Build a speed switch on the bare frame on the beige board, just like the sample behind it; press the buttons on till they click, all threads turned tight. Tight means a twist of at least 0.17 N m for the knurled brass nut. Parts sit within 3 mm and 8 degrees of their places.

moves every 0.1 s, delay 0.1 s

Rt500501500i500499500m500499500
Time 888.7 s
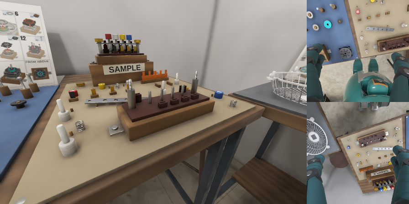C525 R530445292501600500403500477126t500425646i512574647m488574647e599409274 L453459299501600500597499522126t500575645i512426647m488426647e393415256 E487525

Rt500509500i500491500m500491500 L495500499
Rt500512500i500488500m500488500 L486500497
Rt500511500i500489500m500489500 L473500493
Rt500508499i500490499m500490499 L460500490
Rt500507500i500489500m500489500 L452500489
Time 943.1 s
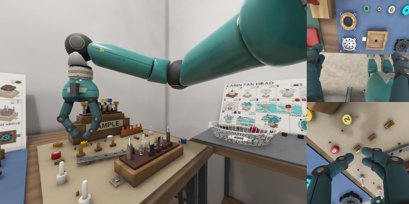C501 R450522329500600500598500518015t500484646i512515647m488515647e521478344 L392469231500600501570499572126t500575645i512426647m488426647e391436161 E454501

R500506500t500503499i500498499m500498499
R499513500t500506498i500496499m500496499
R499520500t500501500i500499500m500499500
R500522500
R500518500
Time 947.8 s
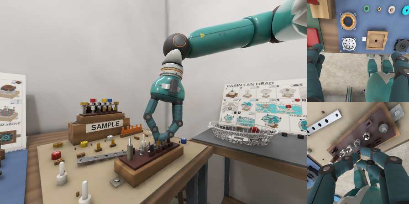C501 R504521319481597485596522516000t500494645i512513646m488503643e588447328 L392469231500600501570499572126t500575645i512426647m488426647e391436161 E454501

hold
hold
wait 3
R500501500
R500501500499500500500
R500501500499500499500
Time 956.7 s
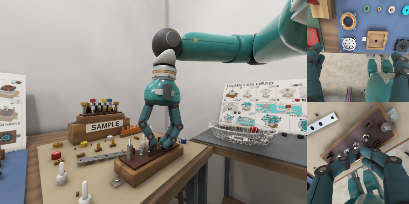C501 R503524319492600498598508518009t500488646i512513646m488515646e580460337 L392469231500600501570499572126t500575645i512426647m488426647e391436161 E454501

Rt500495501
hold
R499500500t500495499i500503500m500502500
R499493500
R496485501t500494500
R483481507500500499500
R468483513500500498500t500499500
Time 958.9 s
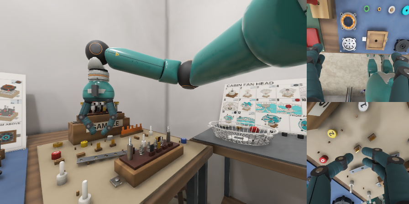C501 R458523338500600500598500517016t500483645i512515646m488516646e531478346 L392469231500600501570499572126t500575645i512426647m488426647e391436161 E454501

R499520500t500502500i500499500
R499521500t500504499i500497499m500498499
R500518500t500500501i500500501m500499501
R500512500t500503499i500498499m500497499
R500506500t500499501i500502501m500501501
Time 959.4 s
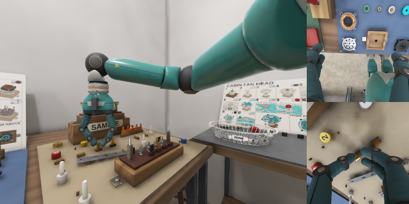C501 R458532337500600500598500518011t500486645i512514646m488514646e531482346 L392469231500600501570499572126t500575645i512426647m488426647e391436161 E454501

Ri500500501m500501500
Ri500501501
hold
Rt500509498i500499500m500492498
Rm500490496
Rm500490496
Rt500505499m500492497
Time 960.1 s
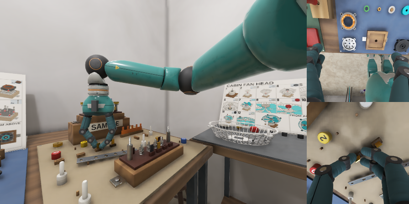C501 R458532337500600500598500517002t500491645i512514647m488507644e531483346 L392469231500600501570499572126t500575645i512426647m488426647e391436161 E454501

Rt500507498m500495498
Rt500509497m500492497
Rt500510497m500492497
Rt500511496m500491496
Rt500511495m500491496
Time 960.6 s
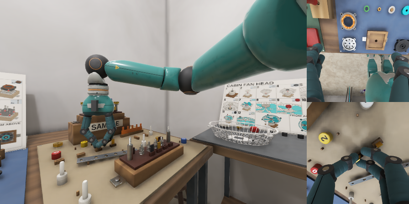C501 R457532338500600500598500517000t500493645i512513647m488503643e531483346 L392469231500600501570499572126t500575645i512426647m488426647e391436161 E454501

Rt500511494m500490495
Rt500510493
Rt500509494
Rt500508494
Rt500509494m500491495
R501499499t500510494
R501493499t500512494
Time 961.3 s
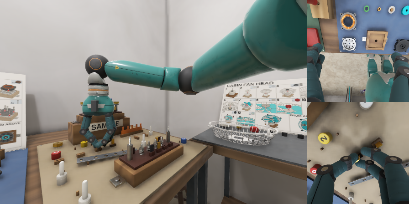C501 R458532338500600500598500517000t500492644i512513647m488501642e531483346 L392469231500600501570499572126t500575645i512426647m488426647e391436161 E454501

R504486499t500513494m500491495
R515481496499500502500t500511496
R529481493498500504500
R540484490496500505500t500509498
R545487488496500505500t500507498
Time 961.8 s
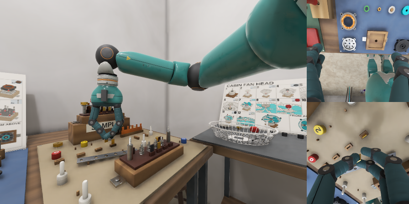C501 R466524335496600498598504517000t500495644i512513647m488503643e539479347 L392469231500600501570499572126t500575645i512426647m488426647e391436161 E454501

R547489488496500505500t500506498m500490495
R548490488495500504500t500505497
R548490488495499504500
R548490487495499505500
R547492487495500505500
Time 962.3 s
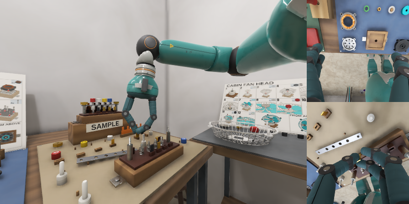C501 R494518327486598489597516517000t500494645i512513647m488503643e577462339 L392469231500600501570499572126t500575645i512426647m488426647e391436161 E454501

R543494488496500504500
R530500492497500503500
R518506496498500502500
R508506499e505492492
hold
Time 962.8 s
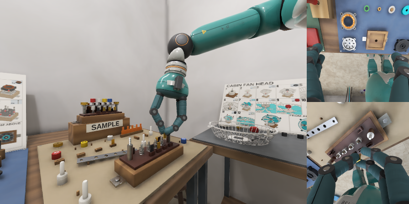C501 R508518324481597485596522515000t500494645i512513647m488503643e590440323 L392469231500600501570499572126t500575645i512426647m488426647e391436161 E454501

hold
hold
R500504500498500501500
R499508501497499502500
R499508501
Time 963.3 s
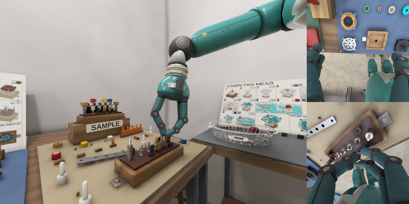C501 R508520324479596482596524516000t500494645i512513647m488503643e590441323 L392469231500600501570499572126t500575645i512426647m488426647e391436161 E454501

R499506500498500501500
R499504500
hold
R500500500
hold
hold
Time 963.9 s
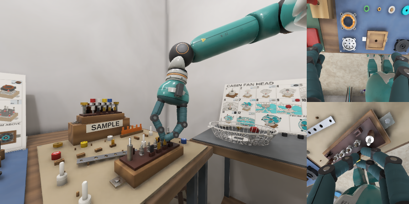C501 R508522324478596481596525515000t500494645i512513647m488503643e590442324 L392469231500600501570499572126t500575645i512426647m488426647e391436161 E454501

hold
hold
R500500500501500501500
hold
R500500500501500501500
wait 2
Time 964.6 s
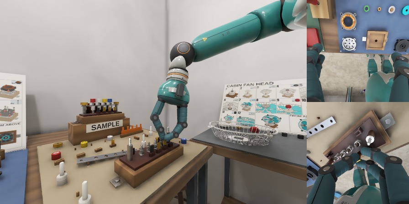C501 R508522324477596482595526516000t500494645i512513647m488503643e590441323 L392469231500600501570499572126t500575645i512426647m488426647e391436161 E454501

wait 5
R500501500
hold
R500501500499500499500
R500501500
R500501500501500499500
R500501500503500498500
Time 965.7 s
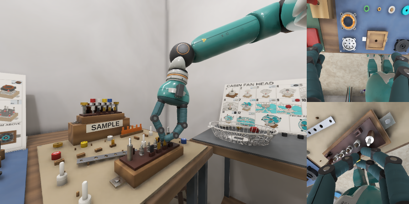C501 R508523324478596481596525515000t500494645i512513647m488503643e590442323 L392469231500600501570499572126t500575645i512426647m488426647e391436161 E454501

R500500499504500496500
R499500499504500496500
R499500500503500497500
R500501500503500498500
hold
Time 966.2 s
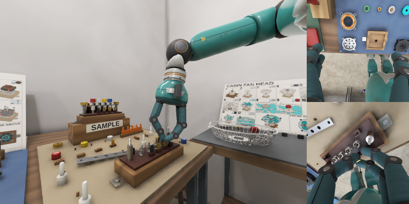C501 R508523323484598488597518517000t500494645i512513647m488503643e589445326 L392469231500600501570499572126t500575645i512426647m488426647e391436161 E454501

R500501500501500499500
R500501500501500498500
R499502499502500497500
R499502499503500496500
R498501499504500495500
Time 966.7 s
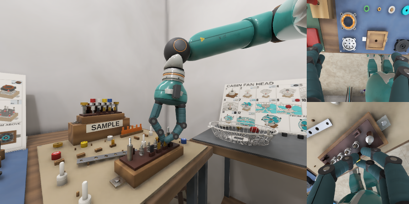C501 R508523323487599490597515517000t500494645i512513647m488502643e588447328 L392469231500600501570499572126t500575645i512426647m488426647e391436161 E454501

R498501499504500495500
R499501499504500497500
R499501499503500498500
hold
hold
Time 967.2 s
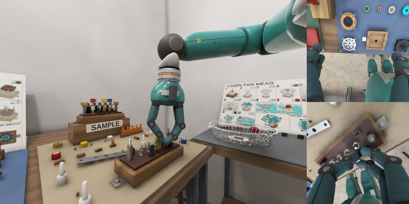C501 R507524323494600497598507518000t500494645i512513647m488502643e584455333 L392469231500600501570499572126t500575645i512426647m488426647e391436161 E454501

hold
Rt500493500m500509504
Rt500495499m500510505
Rt500495498m500510504
Rt500496499i500500499m500509502
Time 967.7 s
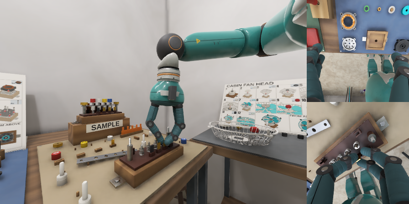C501 R507524323494600497598507518004t500490644i512513647m488509646e584455333 L392469231500600501570499572126t500575645i512426647m488426647e391436161 E454501

Rt500499501
Rt500500502m500503500
Rt500503502i500500501m500500499
Rt500504502i500500501
hold
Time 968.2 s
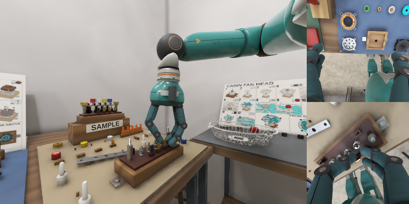C501 R507524323494600497598507518008t500489645i512513646m488515647e584455333 L392469231500600501570499572126t500575645i512426647m488426647e391436161 E454501

Rt500499500
Rt500497499
Rt500496499
hold
R500499500t500495501i500502500
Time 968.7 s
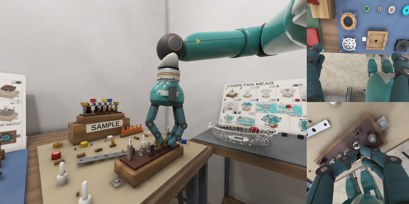C501 R507524323494600497598507518007t500489645i512513647m488514646e584455333 L392469231500600501570499572126t500575645i512426647m488426647e391436161 E454501

R500492500t500494501
R497485502t500494501
R485481509500501499500t500494501
R472482516t500499500
R461491522501500498500t500501500
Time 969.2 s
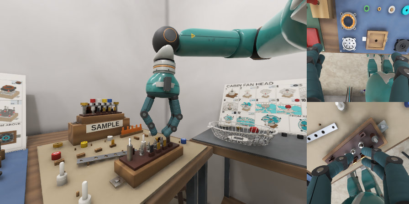C501 R503518325495600497598506518015t500483646i512515647m488514646e582457335 L392469231500600501570499572126t500575645i512426647m488426647e391436161 E454501

R455501525501500498500
R453507525501500498500
R453507525502501498500
R454507525502501498500
R456508524e454509503
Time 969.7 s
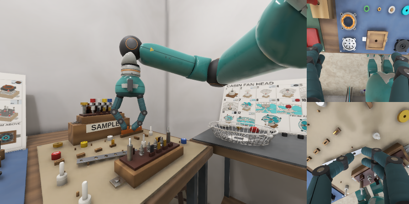C501 R476519340499600499598501517013t500484646i512515647m488514646e549478347 L392469231500600501570499572126t500575645i512426647m488426647e391436161 E454501

R467509519501500499500e467500501
R479508512e480496500
R490505506e492496500
R497502503
R500501501501500500500
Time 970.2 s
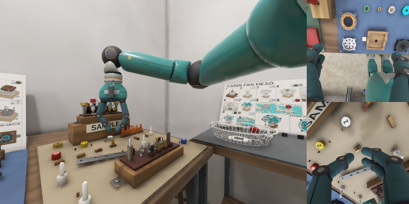C501 R466522346500600499598500517013t500484646i512515647m488514646e539477347 L392469231500600501570499572126t500575645i512426647m488426647e391436161 E454501

hold
R500501499
R500506500
R500513501
R500519500
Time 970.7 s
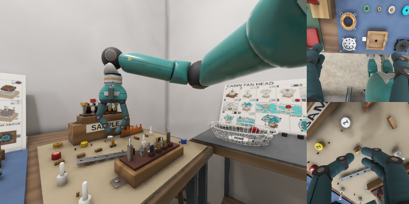C501 R466525346500600500598500517013t500484646i512515647m488514646e539478347 L392469231500600501570499572126t500575645i512426647m488426647e391436161 E454501

R499521500
R499518500
R500512500
R501506500
hold
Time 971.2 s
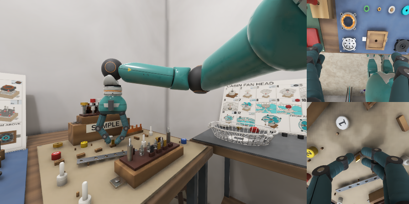C501 R466533346500600500598500517013t500484646i512515647m488514646e540482346 L392469231500600501570499572126t500575645i512426647m488426647e391436161 E454501

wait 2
Rt500510498i500498500m500491497
hold
Rm500491497
Rt500505499m500492497
R500500500t500507498
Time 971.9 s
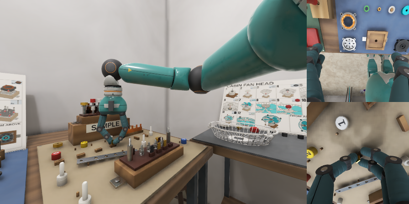C501 R466533346500600500598500517001t500491645i512513647m488506643e540482346 L392469231500600501570499572126t500575645i512426647m488426647e391436161 E454501

Rt500509497m500494498
Rt500510497m500492497
Rt500511496
Rt500511495m500491496
Rm500490495
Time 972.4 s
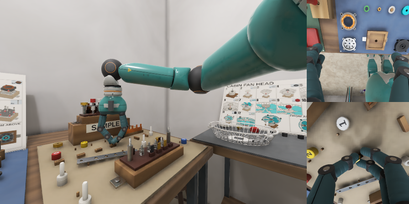C501 R466533346500600500599500517000t500494645i512513647m488503643e540482346 L392469231500600501570499572126t500575645i512426647m488426647e391436161 E454501

Rt500510494
Rt500508494
R502499499t500506495
R502492499500499500500t500506495
R504484498499499501500t500508495m500491495
R517477494498500502500
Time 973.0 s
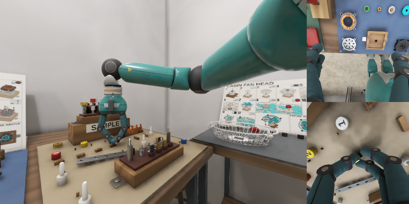C501 R466531346500600500598500518000t500493644i512513647m488502642e541480347 L392469231500600501570499572126t500575645i512426647m488426647e391436160 E454501

R531474489497500503500
R542474485497500504500
R547476483496500505500
R548478482495500505500
R548478482495500505500
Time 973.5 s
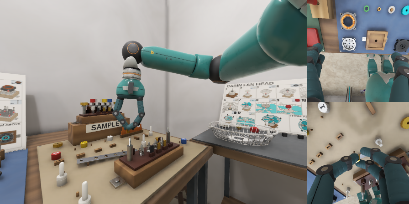C501 R483519340493600496598507517000t500493643i512513647m488502642e560472345 L392469231500600501570499572126t500575645i512426647m488426647e391436160 E454501

R548479482495500505500
R546481482496499504500
R541497484496499504500e541440451
R534515487495500504500
R521523493496500504500
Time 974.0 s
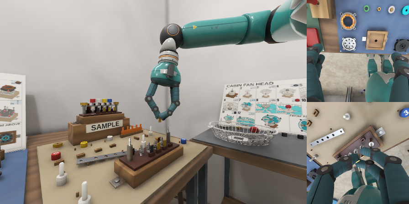C501 R509511329484598487597518516000t500493643i512513647m488502642e592440321 L392469231500600501570499572126t500575645i512426647m488426647e391436161 E454501

R509523497
R501515500499500501500
hold
R500500500
hold
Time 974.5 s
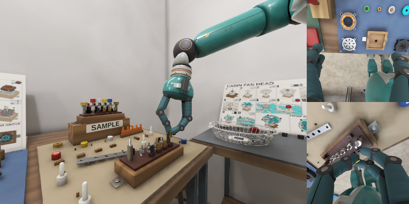C501 R513519328481597485596522516000t500493643i512513647m488502642e592439320 L392469231500600501570499572126t500575645i512426647m488426647e391436160 E454501

R500500500
R499504501499500499500
R499508501
R499508501499499499500
R500507500499499499500
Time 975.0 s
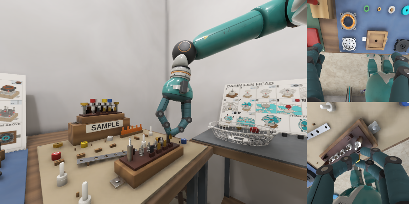C501 R512521328481597484596521516000t500493643i512513647m488502642e592440321 L392469231500600501570499572126t500575645i512426647m488426647e391436161 E454501

R500504500
hold
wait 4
R500501500
hold
R500502500501500501500
